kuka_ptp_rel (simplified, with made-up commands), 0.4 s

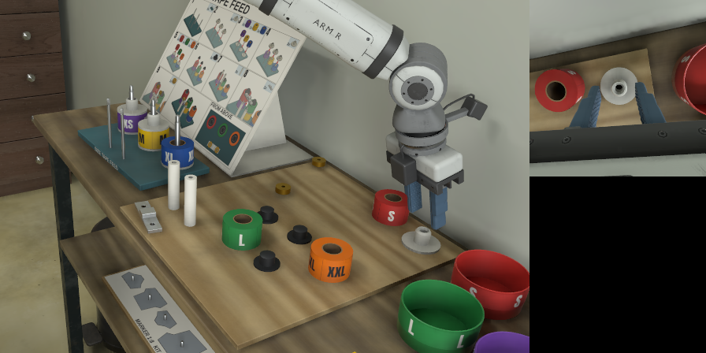R joints 40 71 46 13 49 -41, 693 -479 886, 30 -3 -95, -10 -99 0, 42. Torso joints 571. Camera 41 -984 1319, 51 73 -45, 84 -54 7

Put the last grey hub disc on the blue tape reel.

PTP_REL {A1 0.12, A2 2.63, A3 -1.12, A4 0.34, A5 -1.42, A6 -0.59}
